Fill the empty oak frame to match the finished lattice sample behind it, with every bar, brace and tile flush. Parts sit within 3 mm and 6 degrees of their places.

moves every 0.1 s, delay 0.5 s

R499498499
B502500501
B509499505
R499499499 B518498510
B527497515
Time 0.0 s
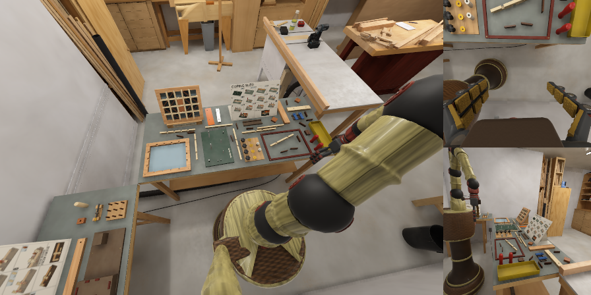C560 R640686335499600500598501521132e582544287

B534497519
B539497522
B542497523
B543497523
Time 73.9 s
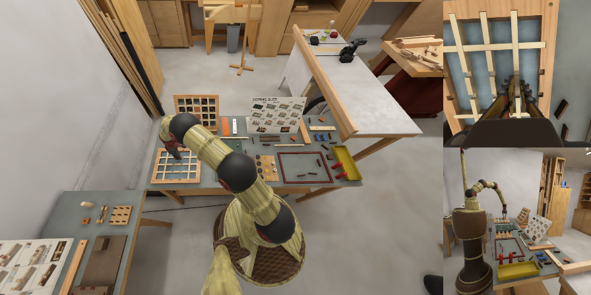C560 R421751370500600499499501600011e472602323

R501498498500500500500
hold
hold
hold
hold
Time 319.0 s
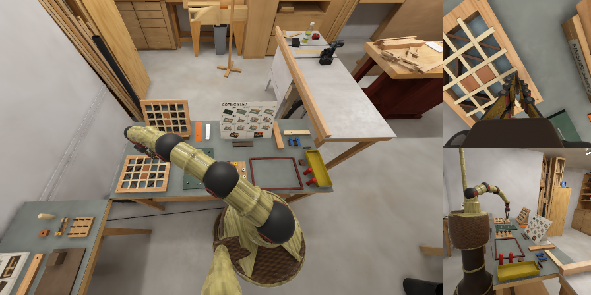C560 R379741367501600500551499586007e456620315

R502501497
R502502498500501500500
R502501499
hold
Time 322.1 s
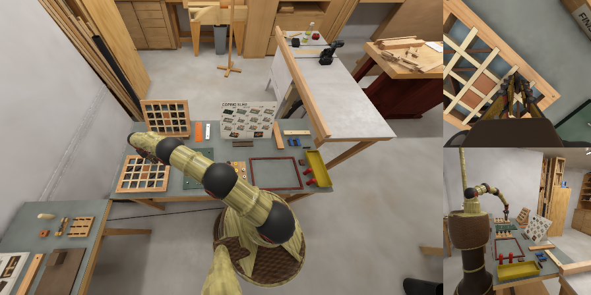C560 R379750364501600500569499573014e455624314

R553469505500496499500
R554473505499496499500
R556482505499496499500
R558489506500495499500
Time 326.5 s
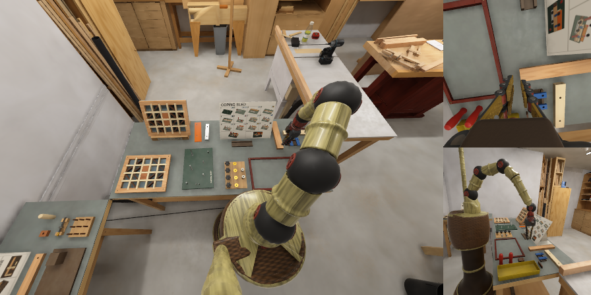C560 R620728388499600500506500600017e587580329

R543515504501496499500
R535512503500497499500
R525508501500498499500
R517505501
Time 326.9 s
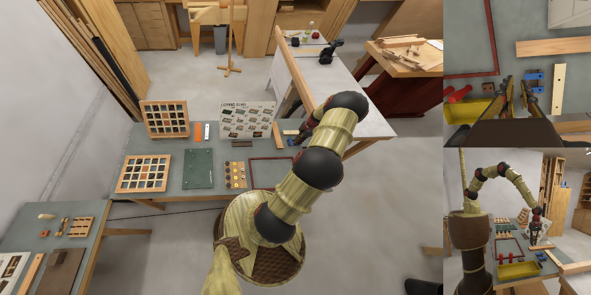C560 R643732391499600500500500600017e599592330

R508504500
R502503500
hold
hold
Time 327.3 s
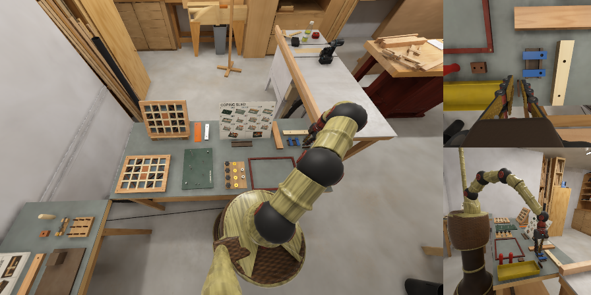C560 R660739392499600499495501600017e607603331

hold
hold
hold
R498499498
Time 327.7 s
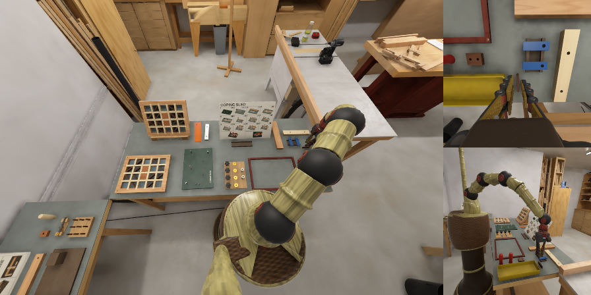C560 R663741393500600500494500600017e608606331

R497499498
hold
R498497499
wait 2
R501499499
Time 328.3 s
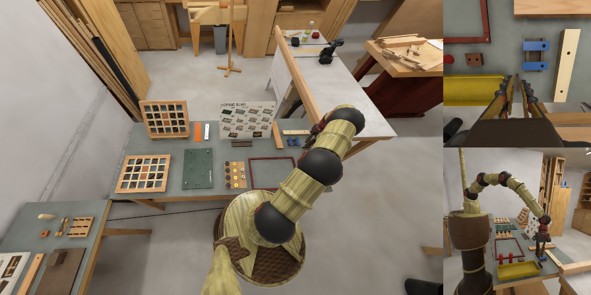C560 R663742393500600500494500600017e608605331

R508505499
R515513500
R515518500
R511518500
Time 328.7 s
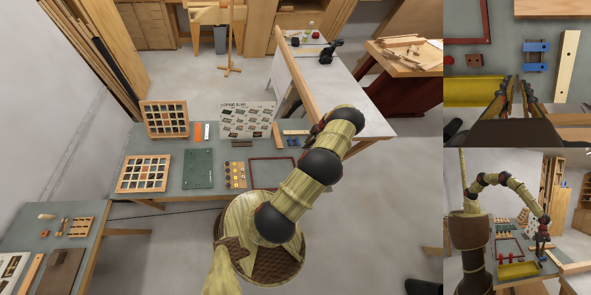C560 R662741393500600500494500600017e608605331

R504515500
R500513499
R498509499
R499507498
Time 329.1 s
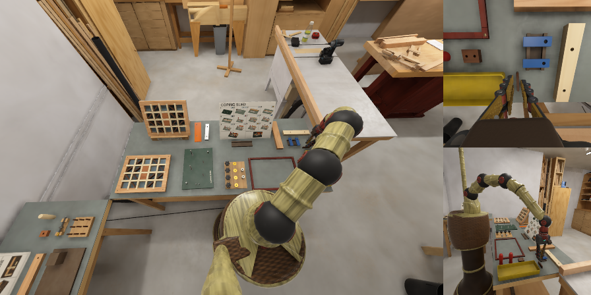C560 R667746393499600500494500600017e611612332

hold
hold
R499498499
hold
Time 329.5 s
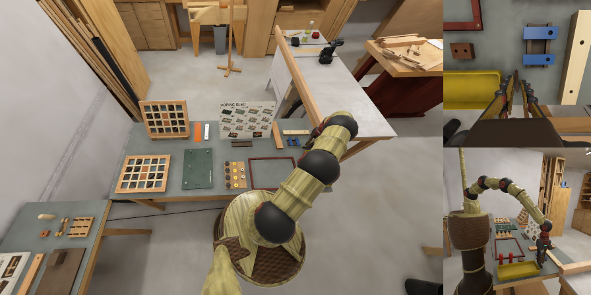C560 R668753393500600500494500600017e612618332

hold
R499497499501500500483
hold
hold
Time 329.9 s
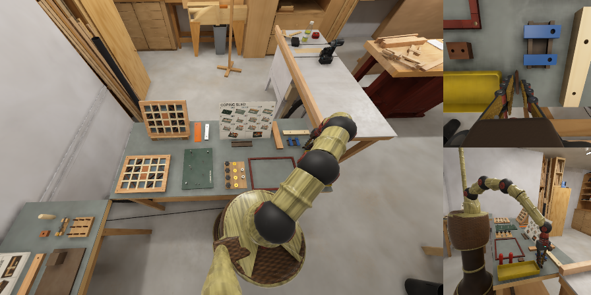C560 R668754393500600500494500600017e612618332

hold
hold
hold
hold
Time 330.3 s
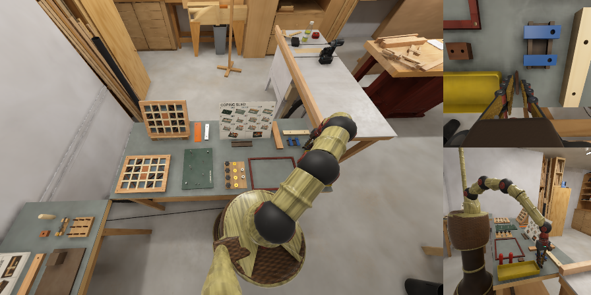C560 R668754393500600501494499600017e613618332

hold
R499493498
R499484498
R498471498
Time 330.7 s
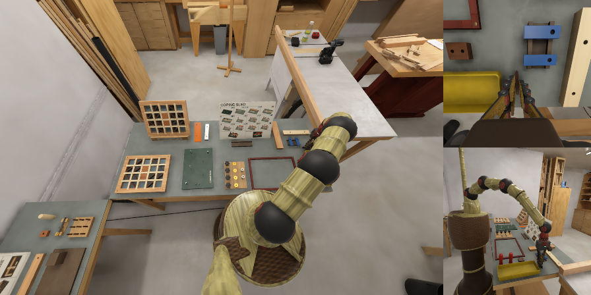C560 R668754393500600501494499600008e613618332

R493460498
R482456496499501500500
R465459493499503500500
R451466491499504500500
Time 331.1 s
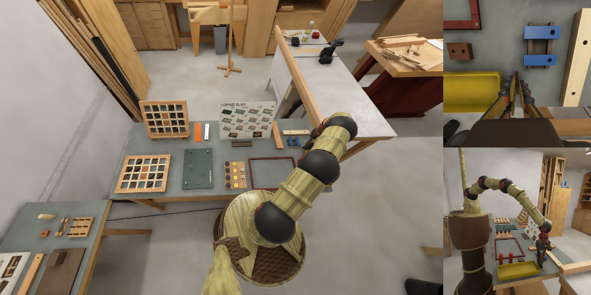C560 R668752393500600501494499600007e612616331

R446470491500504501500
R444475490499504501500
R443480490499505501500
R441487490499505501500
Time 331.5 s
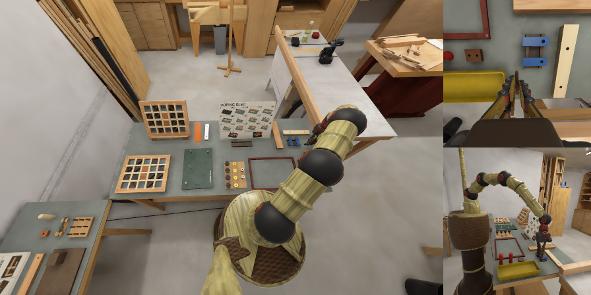C560 R661737392500600501496499600008e606600330

R440493490500505501500
R439497489500504501500
R439498489500504501500
R439498489500505501500
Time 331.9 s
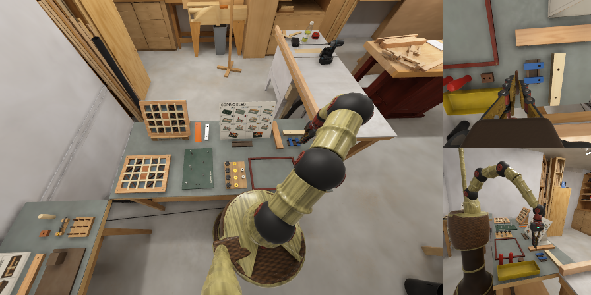C560 R640726389501600501502499600007e595584327

R439499489500505501500
R440499489500505501500
R440499490500505501500
R440499490500505502500
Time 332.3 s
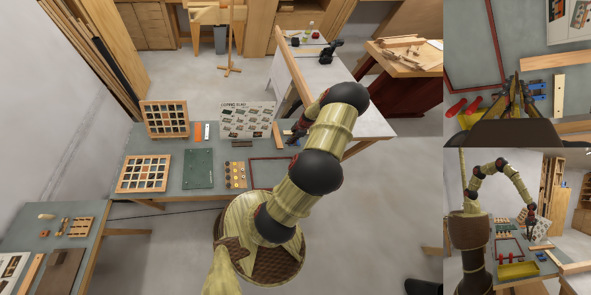C560 R616725386501600501508499600007e582575326

R439498490500504501500
R439498489500504501500
R439498489500505501500
R439499489500505502500
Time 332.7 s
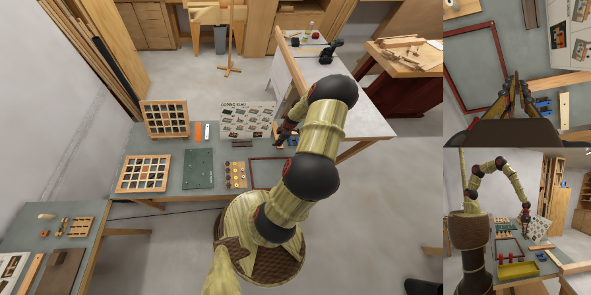C560 R590725381501600500517499599007e570569325

R440499490500505501500
R440499490500505501500
R439499490500505501500
R439499490500505502500
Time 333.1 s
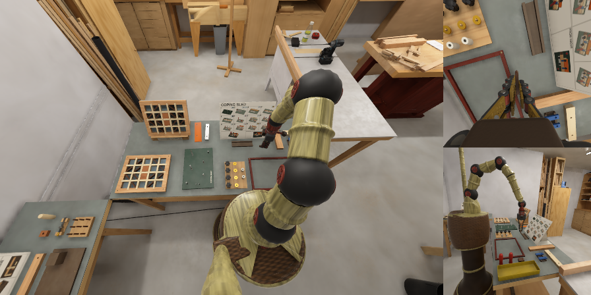C560 R566725378501600501523499597007e557566324

R439498490500504502500
R440498490500504502500
R440498490500505501500
R440499489499505501500
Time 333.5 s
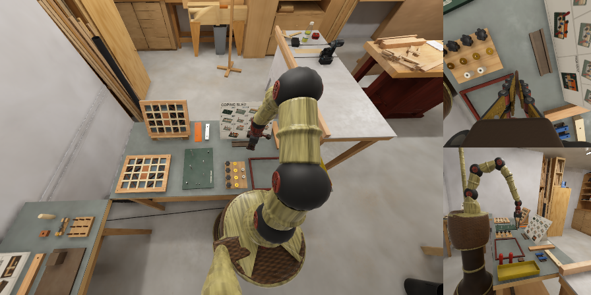C560 R542725374501600501530499596007e544564323

R440499490499505501500
R440499490500505502500
R440498491500505502500
R440498490500505502500
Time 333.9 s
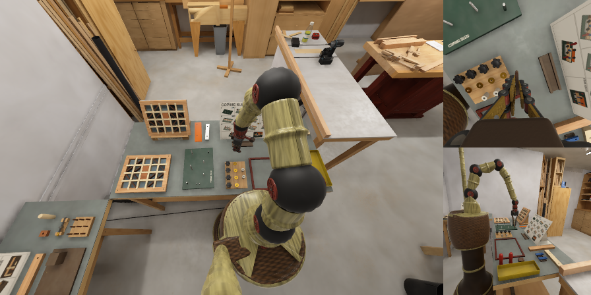C560 R521725371501600501535499594007e530563321

R440498490500505501500
R441499490500504501500
R441499491500504502500
R441499490499505502500
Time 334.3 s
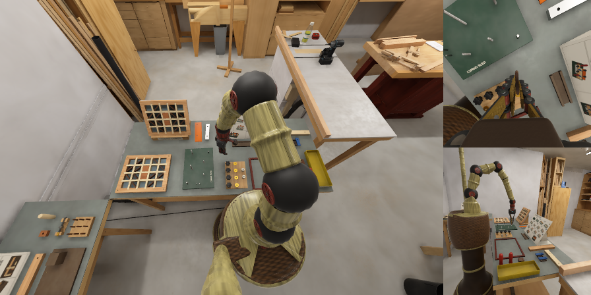C560 R497725367501600500541499591007e517564318

R440498491500505502500
R440498490500505501500
R440498490500505501500
R440498490500505501500
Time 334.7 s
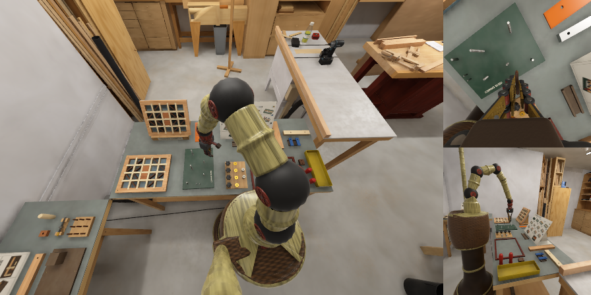C560 R471725363501600500548499588006e504567316

R441498490499505501500
R441498491500504502500
R441498491500504502500
R441499490500505501500
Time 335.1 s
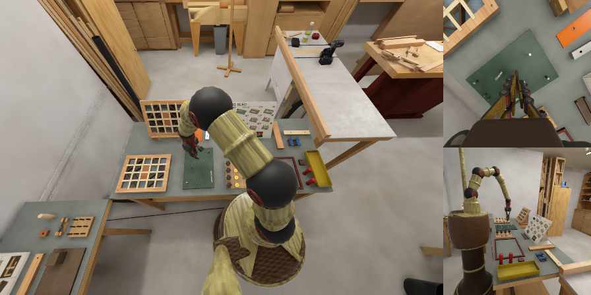C560 R450725360501600500553499585005e492571312

R441501489500505501500
R443508490500505501500
R446516491500504502500
R449524491500504501500
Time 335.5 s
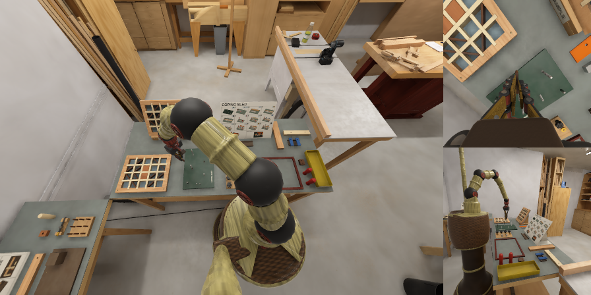C560 R426725356500600500558500581005e480577310

R451527491500504502500
R457526492501504502500
R464521494501503502500
R473515495500502501500
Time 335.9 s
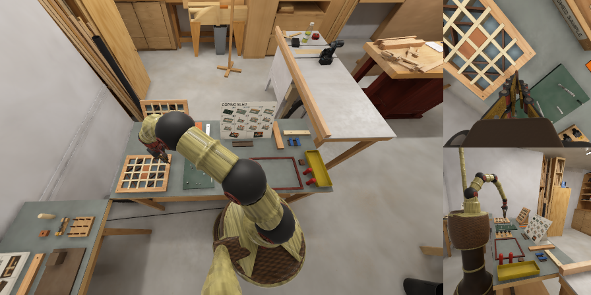C560 R403728353501600500564500577005e468588308

R481510496500502501500
R489508498
R496505499
R500503499
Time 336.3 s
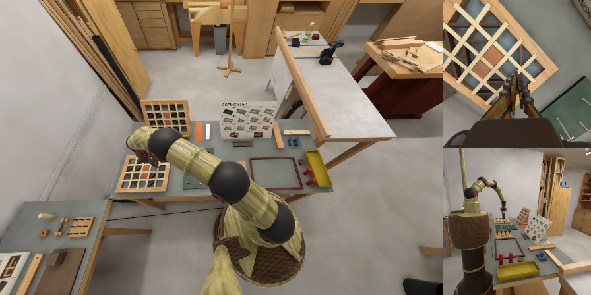C560 R385739350501600500567500574005e458605306

hold
hold
hold
hold
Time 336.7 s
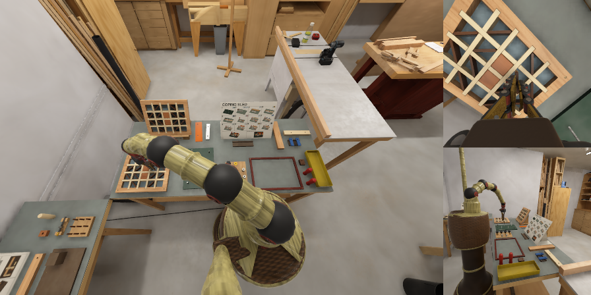C560 R379744349500600500569500573005e454612306

hold
R503498499
R504497500
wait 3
R503493499500501500500
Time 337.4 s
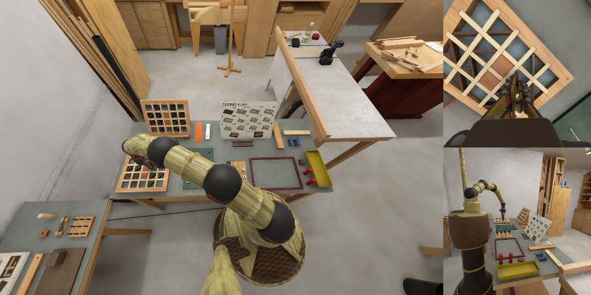C560 R379744349500600500569500573005e454612306

R506487499500503500500
R511485499500508501500
R516487499500513500500
R521492499500517500500
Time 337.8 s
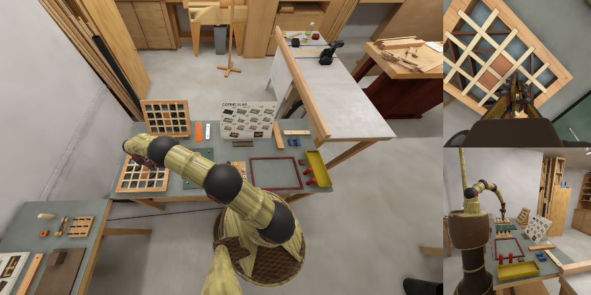C560 R379744349500600500569500573005e454612306

R522494500500518500500
R523497501500519500500
R522498500500519499500
R523499499500519499500
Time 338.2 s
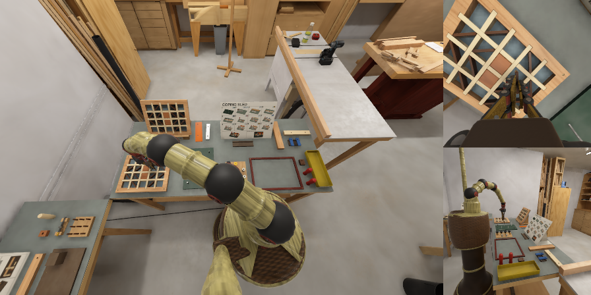C560 R382740349499600500574501567005e457606306

R523499499500519500500
R523501500500519500500
R522502500500518500500
R519502500500516500500
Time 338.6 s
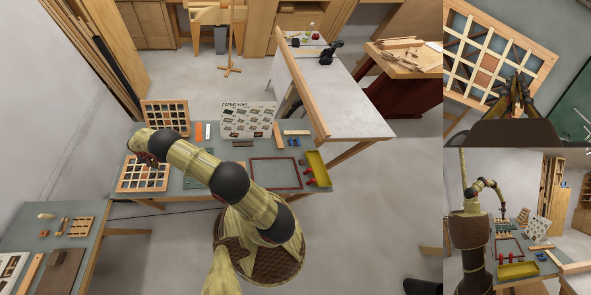C560 R390739350499600500589500546005e460600307

R515501500500513500500
R511500500500509500500
R509500499500506500500
R506502499
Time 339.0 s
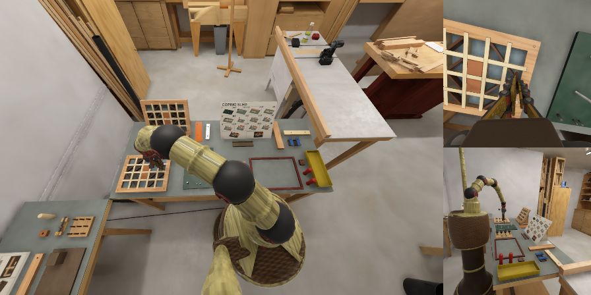C560 R399740350500600500598500521005e463596308

R503502499
hold
R501499499500501500500
hold
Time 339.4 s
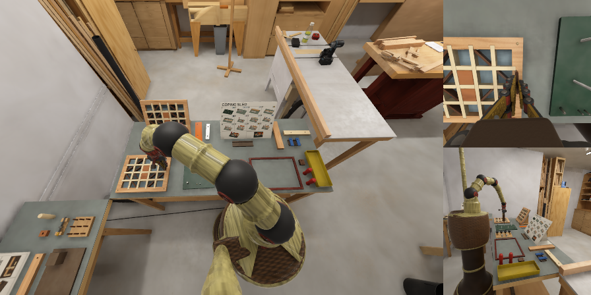C560 R404741350500600500600500505005e465595308

hold
R501502499
R501506500
R501508500
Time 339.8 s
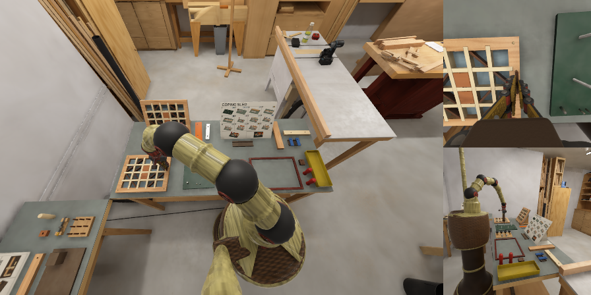C560 R405742350500600500600500503005e465596308

R501506500
R501504499
R502504499501499500514
hold
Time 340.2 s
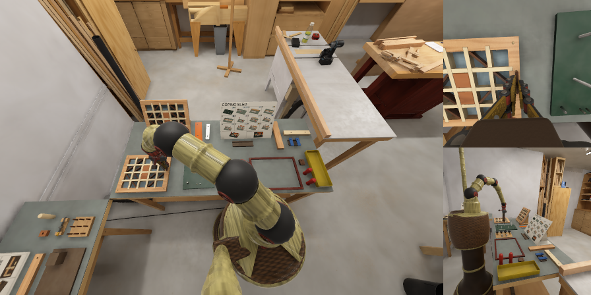C560 R405744350500600500600500502005e464597309

R502504499500500500500
hold
hold
hold
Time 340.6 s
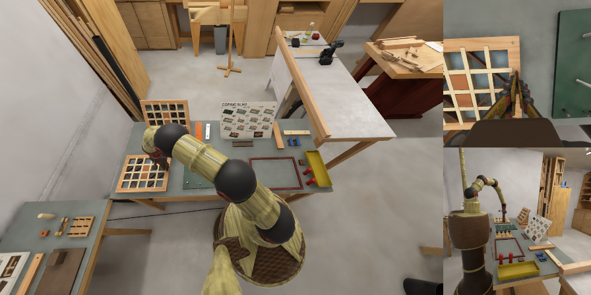C560 R404745350500600500600500502004e464598309

hold
hold
hold
hold
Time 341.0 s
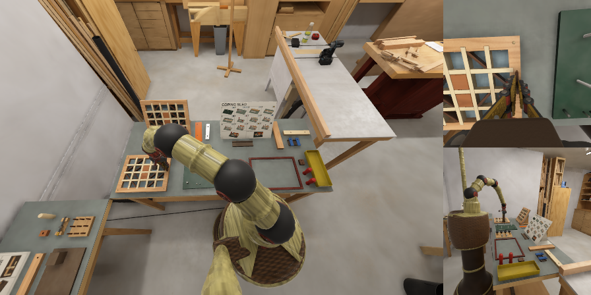C560 R404746350500600500600500503010e463599310

hold
hold
hold
hold
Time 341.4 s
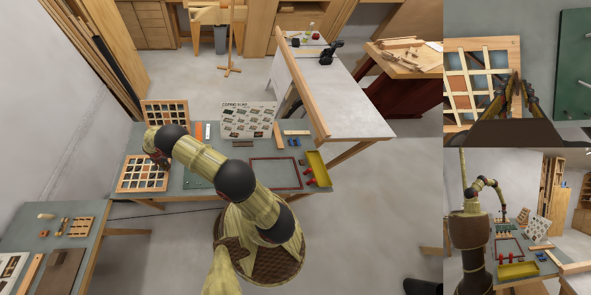C560 R405747350500600500600500503020e464599309

R501497499500499500500
R500496499
hold
hold
R502499499
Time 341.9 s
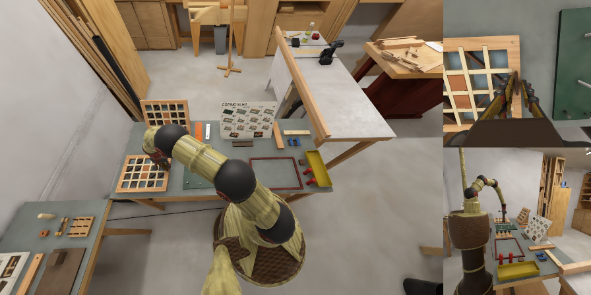C560 R405747350500600500600500503020e464599309

R502499499500500500480
hold
hold
hold
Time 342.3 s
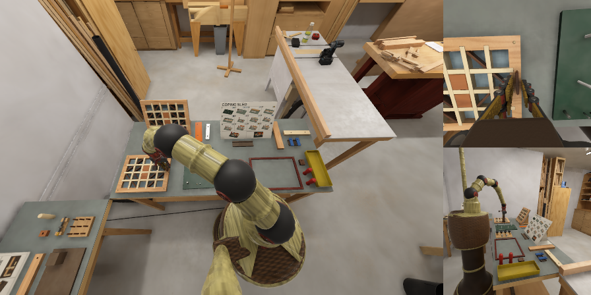C560 R404746350500600500600500503020e464599309

hold
hold
hold
hold
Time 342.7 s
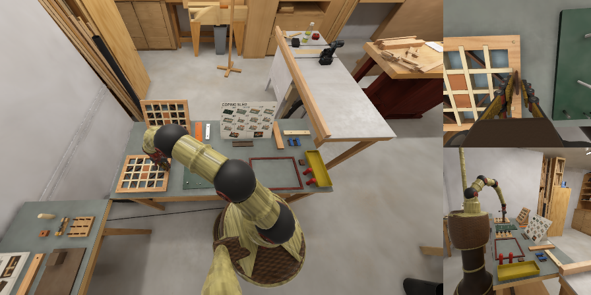C560 R404747350500600500600500503020e464599309

hold
hold
hold
hold
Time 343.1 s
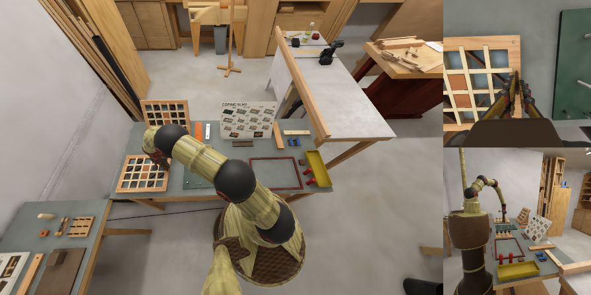C560 R404747350500600500600500503008e464599309

R501489499
R500480499500499500500
R494476499500494500500
R488481499500488500500
R483489499500483500500
R479494499500481500500
R479498498500481499500
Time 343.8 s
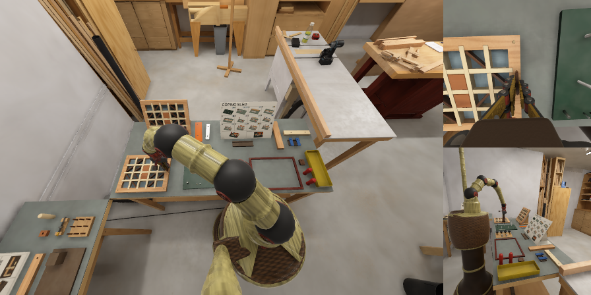C560 R404743350500600500600500504007e465597308

R479499498500481500500
R479501499500480500500
R480502499500480501500
R480504499501481501500
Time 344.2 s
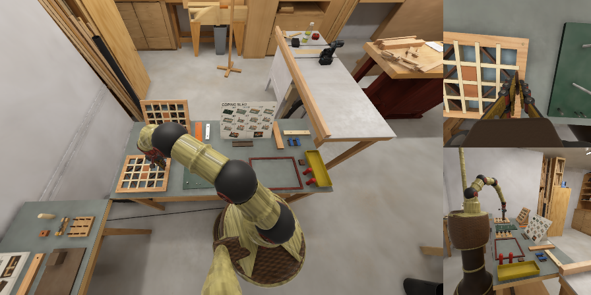C560 R398739350500600500598500521007e462597308

R481504498501482501500
R483504498501484500500
R486503499500487500500
R491502499500491500500
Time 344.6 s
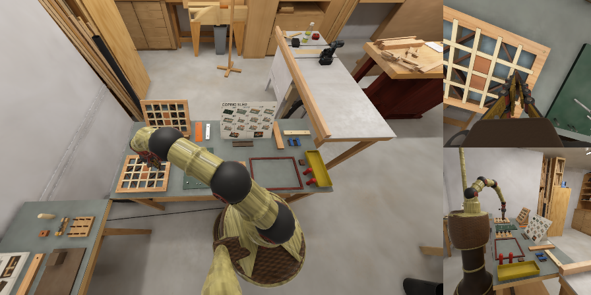C560 R389740350501600500587499550007e458603307

R494500500500493501500
R498501499
R500502499
hold
